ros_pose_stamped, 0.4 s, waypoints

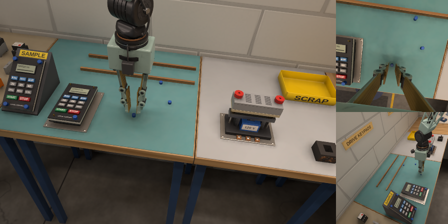R 605 -291 53, 0 0 -100, 0 -100 0, 25. Camera -35 -449 669, 71 5 -70, 13 -99 6
pose: {position: {x: 0.6050, y: -0.2910, z: 0.0528}, orientation: {x: -1.000, y: -0.001, z: 0.000, w: 0.002}}
gripper: {position: 0.0255}

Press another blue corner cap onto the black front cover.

pose: {position: {x: 0.6049, y: -0.2910, z: 0.0394}, orientation: {x: -1.000, y: -0.002, z: -0.001, w: 0.000}}
